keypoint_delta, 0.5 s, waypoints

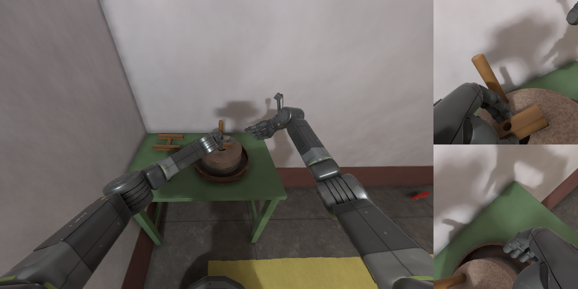R 178 446 619, -82 52 24, 55 60 58, 76, tips 15 1 124, 21 92 126, 4 92 125, -13 92 122, -27 93 108. L 30 535 607, 27 91 30, 3 31 -95, 19, tips 16 -30 124, 24 -65 125, 6 -64 125, -10 -42 56, -22 -41 51. Base. Camera 657, 1 66 75, 100 -1 0

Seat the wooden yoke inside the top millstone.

R500500500498497497503503503t499501500i500500500m500500500r500500500l500501499 L503478501494505481494503500t500506500i500494500m500494500r500500501l501500500 B500500500
